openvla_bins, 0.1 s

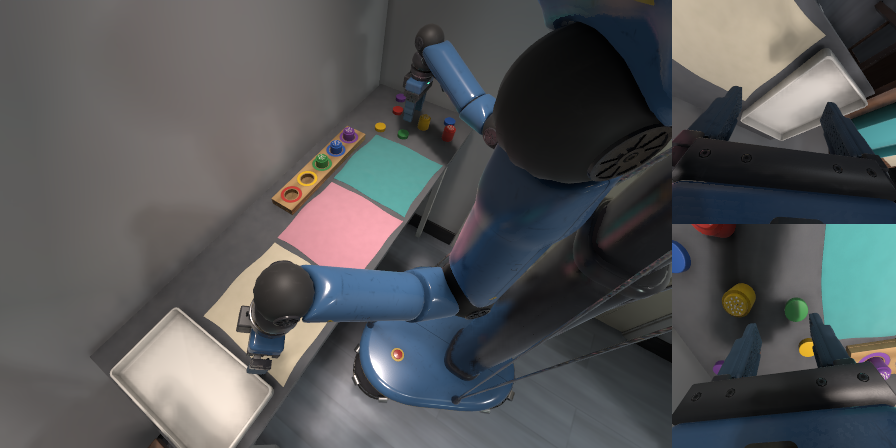R 249 -363 1039, 0 57 83, -57 68 -46, 58. L -135 204 576, -32 53 79, -2 83 -56, 94. Base. Camera 748, -1 -56 -83

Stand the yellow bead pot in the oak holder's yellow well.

140 123 132 128 128 128 158 128 128 128 128 128 128 255 128 128 128
